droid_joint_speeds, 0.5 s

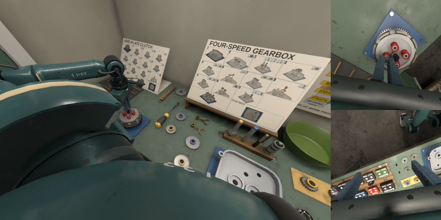R joints 119 -11 64 118 49 101 62, 190 -453 352, 0 0 -100, 0 100 0, 110. L joints 89 113 -95 127 -94 86 -43, 241 469 98, 0 1 -100, -84 -54 0, 9. Torso joints 402. Base. Head 44 46. Camera 87 56 486, 50 48 -72, 69 -72 0

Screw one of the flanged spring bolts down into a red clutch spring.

[-0.01, 0.00, -0.01, 0.00, 0.00, 0.01, -0.01, 0.00, 0.00, 0.00, 0.00, 0.00, 0.00, -0.01, -2.06, 1.00, 0.000, 0.000, 0.000, 0.000, 0.00, 0.00]
